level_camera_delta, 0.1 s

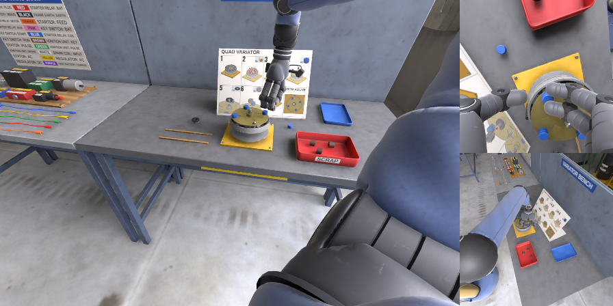R 165 363 734, -6 100 -4, -55 -7 -83, 25, tips 0 -25 159, 15 23 160, -15 23 160. Base. Head -43 39. Camera 484, 0 63 78, 100 0 0

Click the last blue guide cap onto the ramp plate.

R548512517503500497501t500499499i500500500m500500500 B500500500
